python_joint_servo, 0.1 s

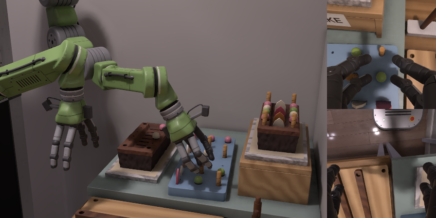R joints -10 -60 87 84 123 144 43, 337 -154 117, 0 0 -100, 0 100 0, 126, tips 18 -74 147, 18 74 147, -18 74 147, -18 -74 147. L joints -30 11 50 37 5 -85 154, 653 -34 88, 53 7 -85, 14 -99 0, 31, tips 18 24 147, 18 -24 147, -18 -23 146, -18 23 146. Torso joints 766. Base. Camera 919 -1035 587, -34 89 -32, 93 36 0
right.servo_j([-0.171, -1.050, 1.514, 1.467, 2.153, 2.506, 0.754])
right.gripper.move(0.126)
right.move_thumb(0.018, -0.074, 0.147)
right.move_index(0.018, 0.074, 0.147)
right.move_middle(-0.018, 0.074, 0.147)
right.move_ring(-0.018, -0.074, 0.147)
left.servo_j([-0.516, 0.199, 0.865, 0.638, 0.088, -1.491, 2.690])
left.gripper.move(0.031)
left.move_thumb(0.018, 0.024, 0.147)
left.move_index(0.018, -0.024, 0.147)
left.move_middle(-0.018, -0.023, 0.146)
left.move_ring(-0.018, 0.023, 0.146)
torso.move(0.766)
base.move(0.000, 0.000, 0.000)

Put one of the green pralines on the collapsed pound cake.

left.servo_j([-0.515, 0.210, 0.815, 0.624, 0.056, -1.424, 2.684])
left.move_index(0.018, -0.023, 0.147)
left.move_middle(-0.018, -0.024, 0.146)
left.move_ring(-0.018, 0.023, 0.147)
